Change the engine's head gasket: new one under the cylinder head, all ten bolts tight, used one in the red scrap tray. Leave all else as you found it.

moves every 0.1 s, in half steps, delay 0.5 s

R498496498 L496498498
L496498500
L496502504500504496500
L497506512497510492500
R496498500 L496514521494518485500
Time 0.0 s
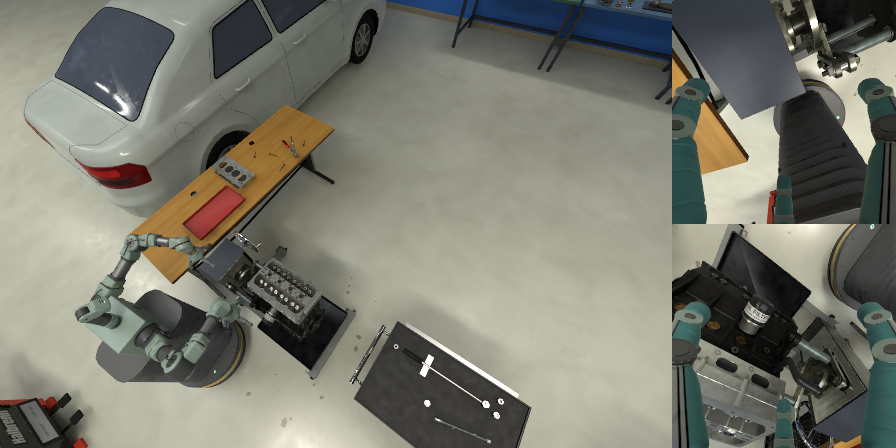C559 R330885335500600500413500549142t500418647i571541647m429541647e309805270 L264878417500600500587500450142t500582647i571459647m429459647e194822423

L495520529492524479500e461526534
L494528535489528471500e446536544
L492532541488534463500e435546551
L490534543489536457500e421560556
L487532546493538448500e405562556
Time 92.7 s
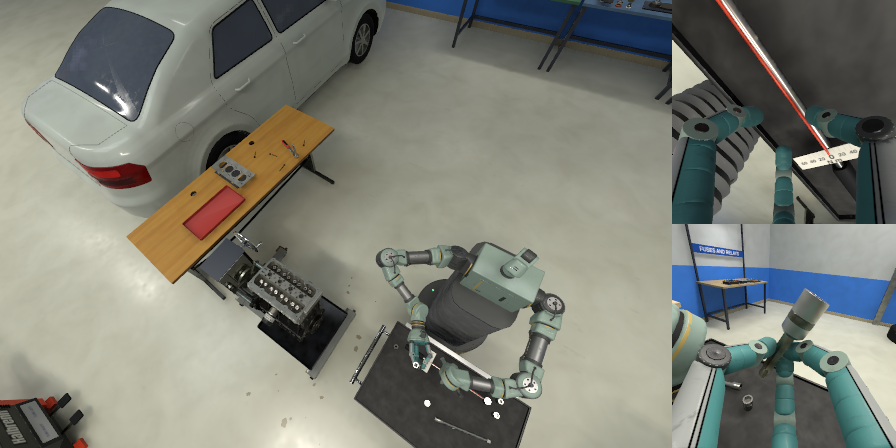C559 R556846272487500401410543511003t500484645i504504646m495504646e532822388 L601904268519597515439523424047t500531646i527484646m473484646e660844254

L543490467492454501500
L543488467494454501500
L543488467494454501500
L543488469492454501500
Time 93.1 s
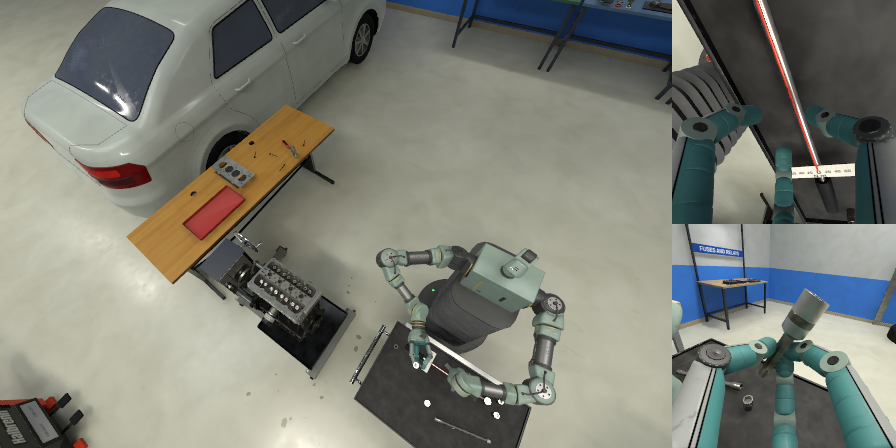C559 R556846271487500401410543511003t500484645i504504646m495504646e532822388 L608903262514598515462519410048t500532647i527484646m472484646e669841249

L541488472492456501500
L543488469492456499500
L543488469494454501500
L543488469492454501500
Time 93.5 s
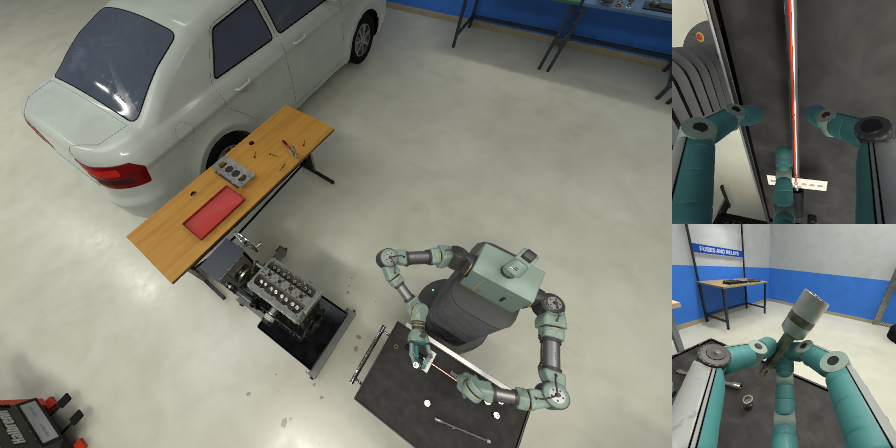C559 R556846272487500401410543511003t500484645i504504646m495504646e532822388 L616901256509599514492514401048t500532646i527484646m472484646e681837244

L541488470492454501500
L541490470492456501500
L541490470492454501500
L543490469492454501500
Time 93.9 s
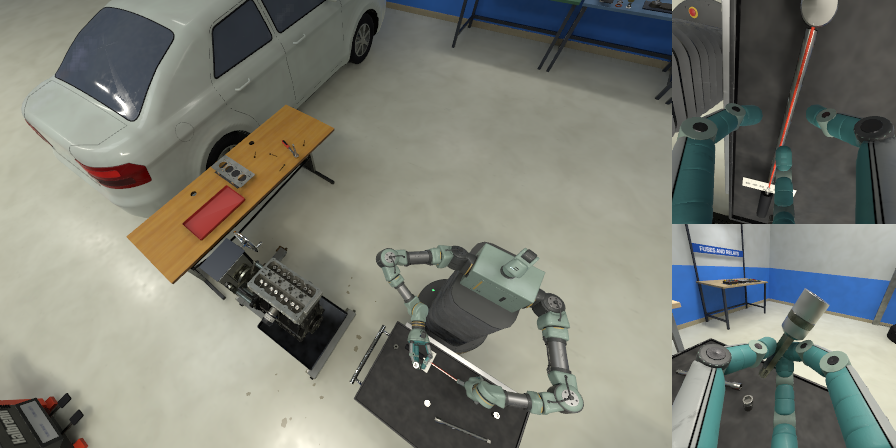C559 R556846272487500401410543511003t500484645i504504646m495504646e532822388 L623899250506599511519510402048t500532646i527484646m472484646e690833242

L541488470492454501500
L541488470492454501500
L541488470494454501500
L541488470494456499500
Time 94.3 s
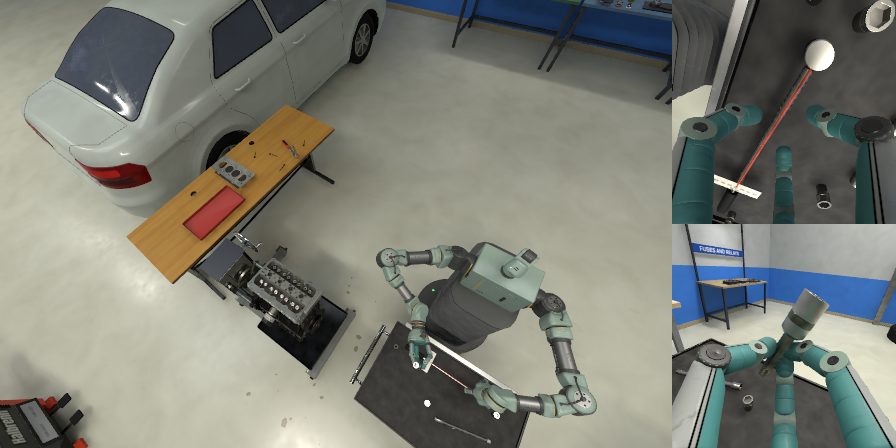C559 R556846271487500401410543511003t500484645i504504646m495504646e532822388 L629898245503600508542506409048t500532646i527484646m472484646e696831241

L539490472494458499500
L528492481494470501500
hold
hold
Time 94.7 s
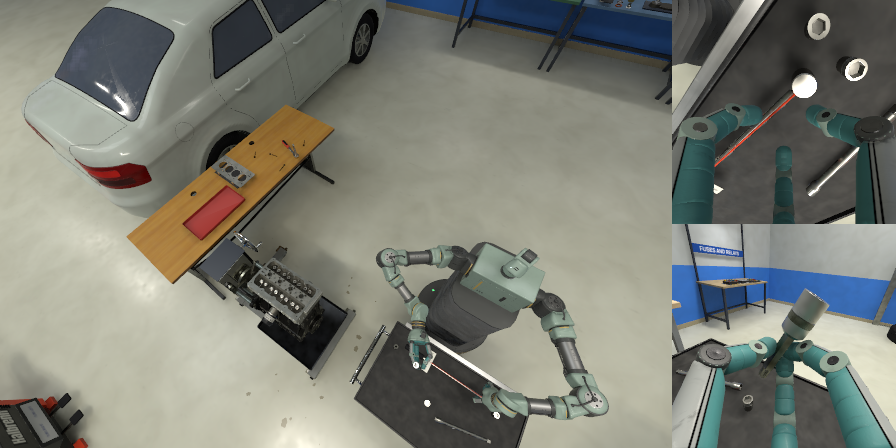C559 R556846271487500401410543511003t500484645i504504646m495504646e532822388 L636896239500600503568502427048t500532646i527484646m472484646e706828241

L502498502
hold
hold
hold
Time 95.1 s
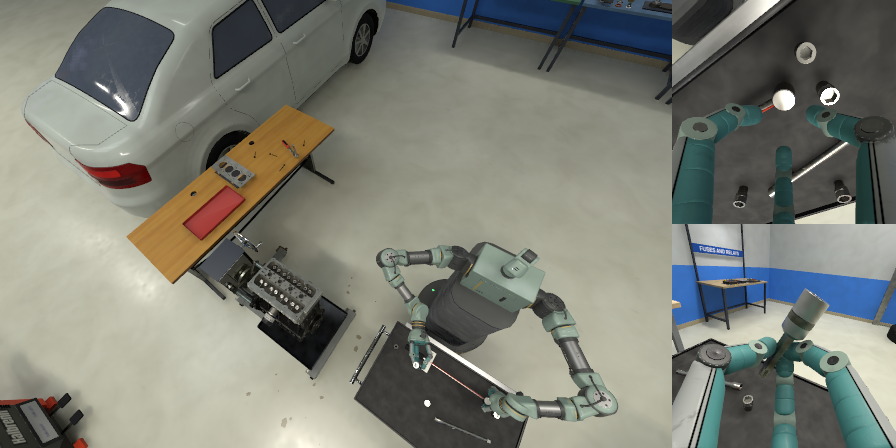C559 R556846271487500401410543511003t500484645i504504646m495504646e532822388 L641895235500600500581500441048t500532646i527484646m472484646e711826241

hold
L500498504
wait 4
R541518504498502500500 L502524502500500498500
R577540504496506500500 L502550504498500496500
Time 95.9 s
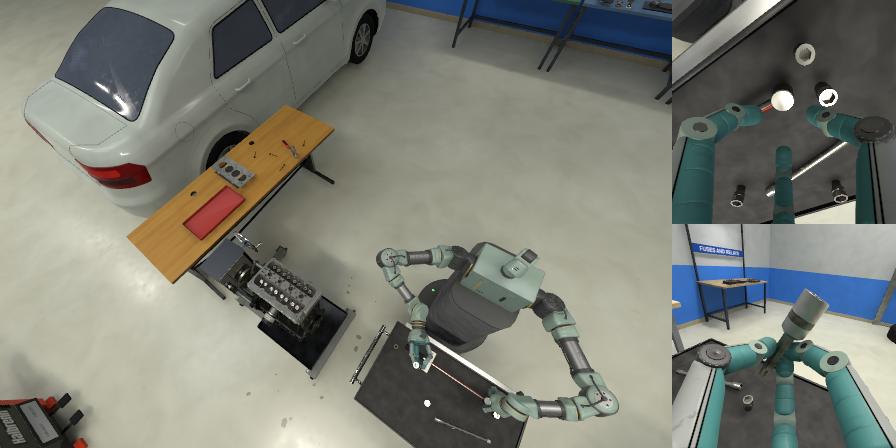C559 R556846271487500401410543511003t500484645i504504646m495504646e532822388 L641895235500600500581500441048t500532646i527484646m472484646e711826241

R611560504494506501500 L503574506497500494500
R615562504494508501500 L501574506495500494500
R615562506494508501500 L503558506
R613562506494508501500 L502538504
R613562506492508501500 L502522502
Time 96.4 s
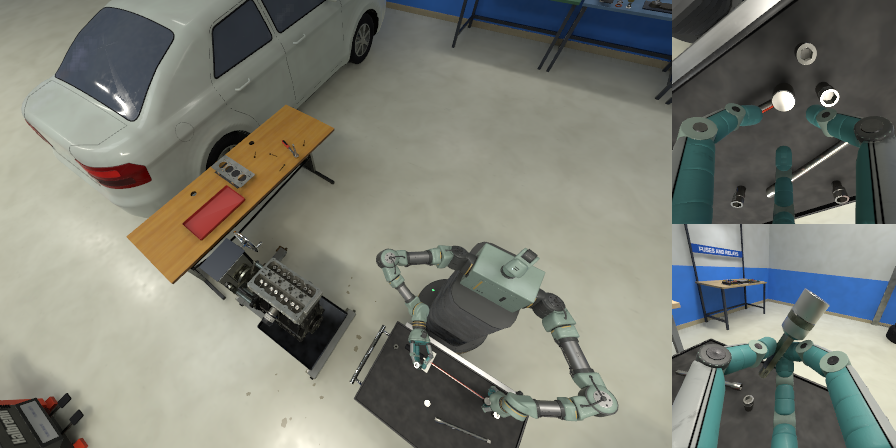C559 R561849272486499401411543512003t500484645i504504646m495504646e532824384 L641899235501600499581499441048t500532646i527484646m472484646e710828241

R613560506492508501500 L502520502
R613560506492508499500e574642396 L502520502
R611560506492508501500e587644410 L502520502
R611560506492508501500e599640423
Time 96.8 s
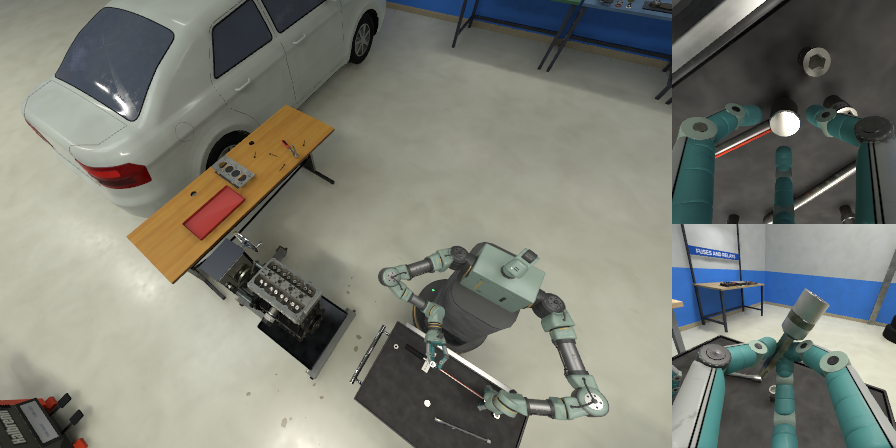C559 R581860272482496402411543515003t500484645i504504646m495504646e535838364 L641910236504600498581496441048t500532646i527484646m472484646e708834240

R606556509494508501500 L500504502
R575538508
R539518506
R508502503498500500500
